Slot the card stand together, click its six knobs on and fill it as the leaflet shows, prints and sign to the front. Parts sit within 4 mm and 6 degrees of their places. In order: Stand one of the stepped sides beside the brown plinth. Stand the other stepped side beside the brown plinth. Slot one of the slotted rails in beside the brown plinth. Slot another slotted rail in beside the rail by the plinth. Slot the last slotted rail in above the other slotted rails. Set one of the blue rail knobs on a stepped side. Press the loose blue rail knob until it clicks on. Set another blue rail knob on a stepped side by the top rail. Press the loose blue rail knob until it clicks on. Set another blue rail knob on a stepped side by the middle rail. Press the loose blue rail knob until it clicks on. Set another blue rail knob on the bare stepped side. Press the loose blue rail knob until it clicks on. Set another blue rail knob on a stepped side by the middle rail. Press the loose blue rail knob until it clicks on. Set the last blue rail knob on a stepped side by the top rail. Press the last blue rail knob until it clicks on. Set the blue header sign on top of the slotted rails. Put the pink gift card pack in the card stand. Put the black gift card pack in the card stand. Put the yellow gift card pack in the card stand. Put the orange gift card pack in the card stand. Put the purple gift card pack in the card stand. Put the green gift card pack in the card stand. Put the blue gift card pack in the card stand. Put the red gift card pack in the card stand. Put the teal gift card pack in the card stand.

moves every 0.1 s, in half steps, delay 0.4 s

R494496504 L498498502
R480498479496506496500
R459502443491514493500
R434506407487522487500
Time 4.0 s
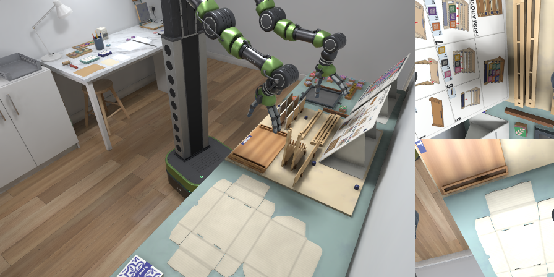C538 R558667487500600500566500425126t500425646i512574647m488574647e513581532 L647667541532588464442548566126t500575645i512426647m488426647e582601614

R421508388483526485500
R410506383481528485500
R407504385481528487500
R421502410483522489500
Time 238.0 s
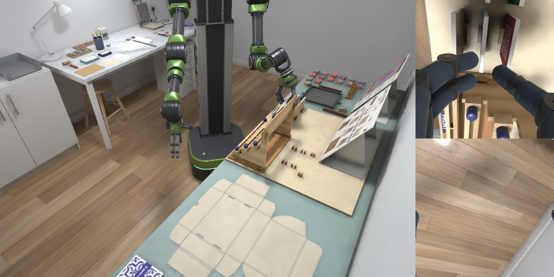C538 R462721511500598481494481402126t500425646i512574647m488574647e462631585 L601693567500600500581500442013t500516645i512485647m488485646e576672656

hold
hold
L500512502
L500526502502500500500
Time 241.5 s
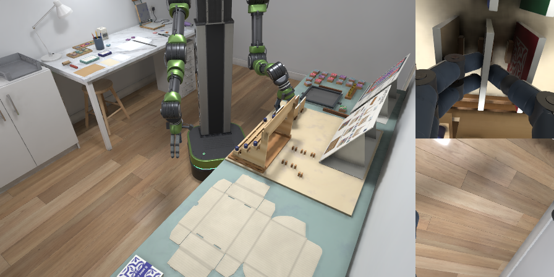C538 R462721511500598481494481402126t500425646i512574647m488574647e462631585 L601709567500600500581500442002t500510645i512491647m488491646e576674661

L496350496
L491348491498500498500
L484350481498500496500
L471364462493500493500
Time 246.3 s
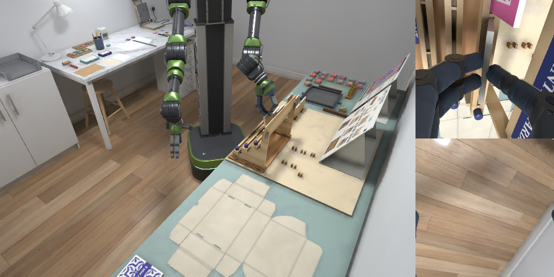C538 R462721511500598481494481402126t500425646i512574647m488574647e462631585 L570676517517597481581475446001t500510645i512492647m488491646e560651620

hold
hold
hold
hold
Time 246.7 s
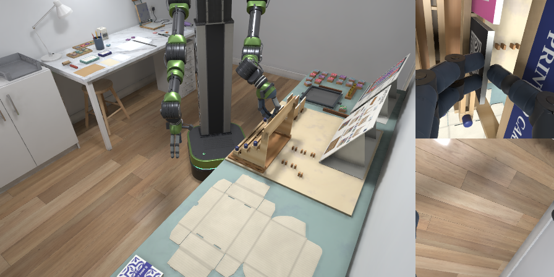C538 R462721511500598481494481402126t500425646i512574647m488574647e462631585 L572678513527594479577465447002t500511646i512492646m488491646e560648618

hold
Lt500495498i500503499m500503499
Lt500499500i500500501m500500501
Lt500501500i500498500m500498500
Lt500502500i500497500m500497500
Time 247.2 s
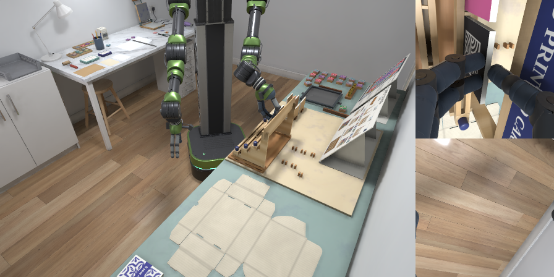C538 R462721511500598481494481402126t500425646i512574647m488574647e462631585 L573678512531592477576461448002t500511646i512492646m488492646e559648618

Lt500503500i500496500m500496500
Lt500503499i500496500m500496500
Li500496500
hold
Lm500498500
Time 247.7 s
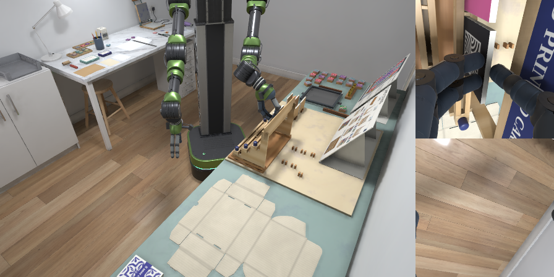C538 R462721511500598481494481402126t500425646i512574647m488574647e462631585 L573678512531592477576461448006t500514646i512491646m488490646e559649618

hold
L502484506m500499501
L503458512
L509444535500500504500
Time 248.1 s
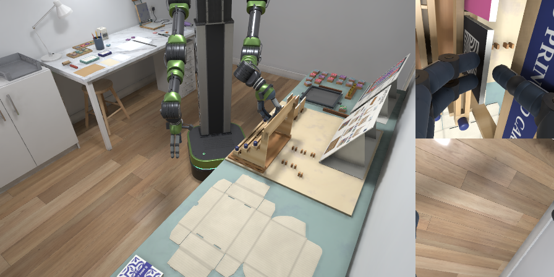C538 R462721511500598481494481402126t500425646i512574647m488574647e462631585 L573678512531592477576461448013t500516645i512486646m488486646e559649618

L518448573503500508500
L529468608503502512500
L534492630503502514500
L537510639503502516500
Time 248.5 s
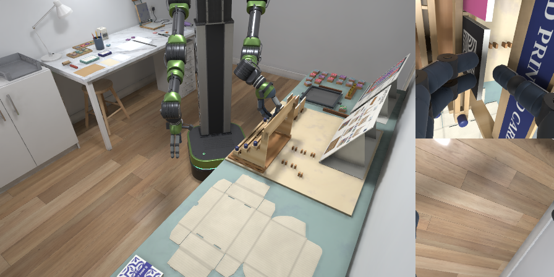C538 R462721511500598481494481402126t500425646i512574647m488574647e462631585 L573675513531592477576461448014t500517645i512486646m488485647e559649618

L535524642505502516500
L537532641505502516500
L539538641505502514500
L547540639505502514500
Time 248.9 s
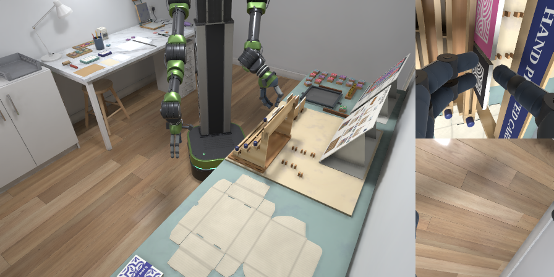C538 R462721511500598481494481402126t500425646i512574647m488574647e462631585 L576671528525594477578466447014t500517645i512486646m488485647e562657627

L553542634505502516500
L564542629505502516500
L572542623505502516500
L582540618505502516500
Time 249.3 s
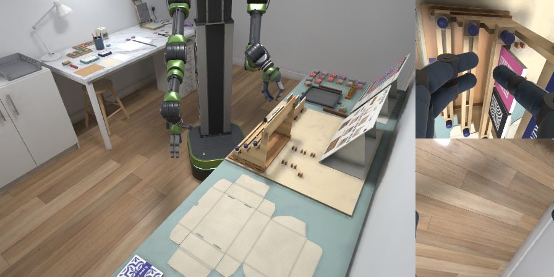C538 R462721511500598481494481402126t500425646i512574647m488574647e462631585 L582676550518596479579473445014t500517645i512486646m488485647e567668644

L589540611505502516500
L597540605503502514500
L600540600503502514500
L604542596503500514500
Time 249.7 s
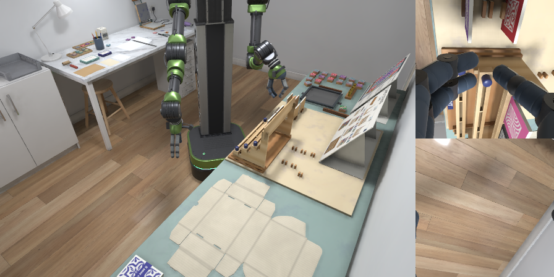C538 R462721511500598481494481402126t500425646i512574647m488574647e462631585 L592682570509598481580482444014t500517645i512486646m488485647e572674663

L606542596503500514500
L601544590503500514500
L593544585503500512500
L578544572503500510500
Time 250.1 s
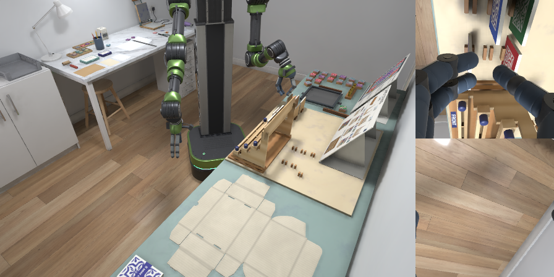C538 R462721511500598481494481402126t500425646i512574647m488574647e462631585 L607689586501599483581490442014t500517645i512486646m488485647e574677678

L563540557503500508500
L541534539
L524520522
hold
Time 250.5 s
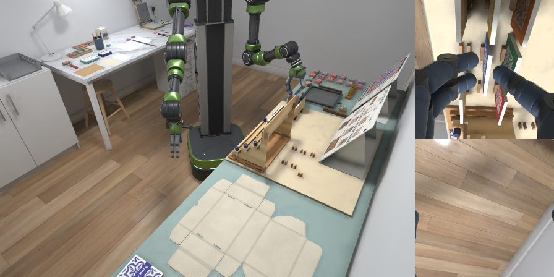C538 R462721511500598481494481402126t500425646i512574647m488574647e462631585 L622696600493599485581497442014t500517645i512486646m488485647e572677686

hold
hold
hold
hold
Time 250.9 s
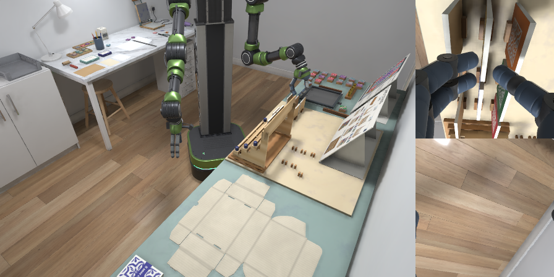C538 R462721511500598481494481402126t500425646i512574647m488574647e462630585 L629701605490598486581500442014t500517645i512486646m488485647e570677687

hold
L498500500
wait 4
L498512502
L498526502
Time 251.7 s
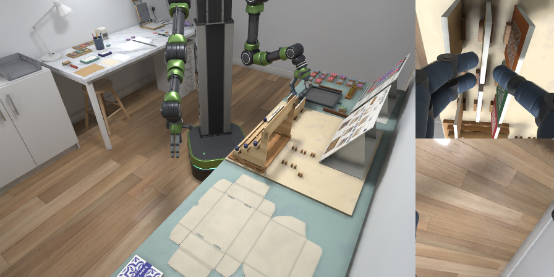C538 R462721511500598481494481402126t500425646i512574647m488574647e462630585 L629701606490598486581500442014t500517645i512486646m488485647e570677687

L498536504
L500536504
L500530502
L500524502
L500516502
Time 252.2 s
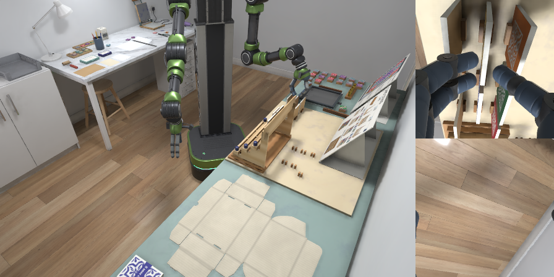C538 R462721511500598481494481402126t500425646i512574647m488574647e462631585 L629703606490598486581500442014t500517645i512486646m488485647e570677688

hold
hold
hold
hold
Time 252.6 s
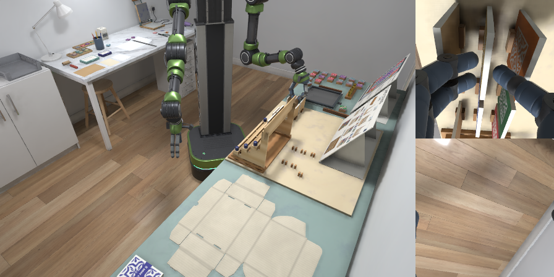C538 R462721511500598481494481402126t500425646i512574647m488574647e462631585 L629708606490598486581500442014t500517645i512486646m488485647e568677689

Lt500495500i500504500m500506500
hold
Lt500495500i500504500m500506500
Lt500495500i500505500m500506499
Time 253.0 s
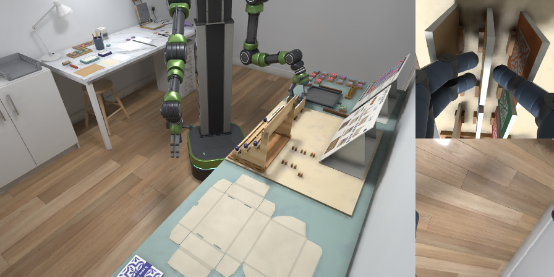C538 R462721511500598481494481402126t500425646i512574647m488574647e462630585 L629709606490598486581500442014t500517645i512486646m488485647e568677690

Lt500495500m500506499
Lt500500499i500505500m500501499
Lt500497498i500501499m500503498
Lt500493497i500503498m500505498
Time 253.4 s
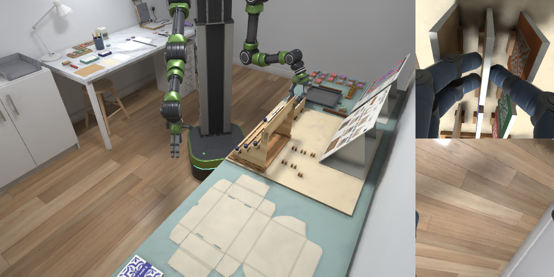C538 R462721511500598481494481402126t500425646i512574647m488574647e462630585 L629709606490598486581500442005t500512646i512489646m488490647e568677690

Lt500489496i500505497m500508497
Lt500491496
L500482500
L500452500
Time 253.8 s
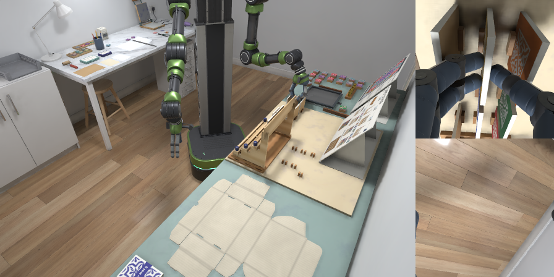C538 R462721511500598481494481402126t500425646i512574647m488574647e462630585 L629709606490598486581500442003t500512645i512491647m488492647e568677690

L500414500t500492497
L498382500
L498362498
L496350496
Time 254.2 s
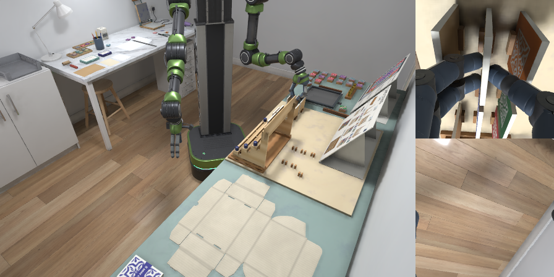C538 R462721511500598481494481402126t500425646i512574647m488574647e462630585 L629708606490598486581500442002t500510645i512491646m488492647e568677690

L494346494
L489344491500502500500
L485346483498502500500
L480348478
